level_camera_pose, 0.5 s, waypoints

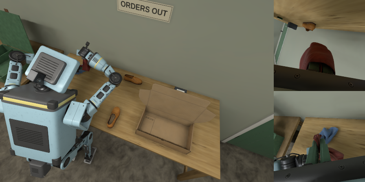R -430 771 978, -35 63 69, 93 32 18, 6. L -431 922 961, 93 32 19, -23 12 97, 4. Base. Camera 1071, 5 79 61, 100 -6 0
R392693494465563569593532518006 L392731490593532519477512597004 B500500500

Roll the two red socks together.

R391697496473581552596526510002 L394730485596526509493491599000
